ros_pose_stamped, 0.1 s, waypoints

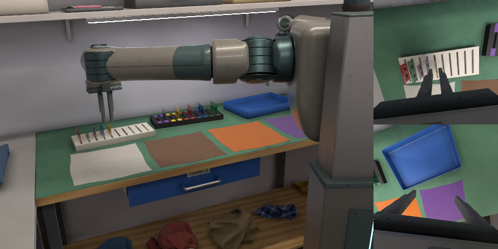R 669 28 160, 0 0 -100, 0 -100 0, 128. L 435 770 88, 0 0 -100, 45 -89 0, 19. Base. Camera -877 389 534, 94 5 -34, 4 -100 -4
right_pose: {position: {x: 0.6685, y: 0.0284, z: 0.1596}, orientation: {x: 1.000, y: 0.000, z: -0.001, w: 0.001}}
right_gripper: {position: 0.1280}
left_pose: {position: {x: 0.4350, y: 0.7699, z: 0.0882}, orientation: {x: -0.972, y: -0.233, z: 0.001, w: 0.001}}
left_gripper: {position: 0.0195}
base: {forward: 0.0000, left: 0.0000, turn_left: 0.000}

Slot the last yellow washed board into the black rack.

right_pose: {position: {x: 0.6685, y: 0.0285, z: 0.1596}, orientation: {x: 1.000, y: 0.000, z: -0.001, w: 0.000}}
left_pose: {position: {x: 0.4350, y: 0.7694, z: 0.0657}, orientation: {x: -0.974, y: -0.227, z: 0.000, w: 0.000}}
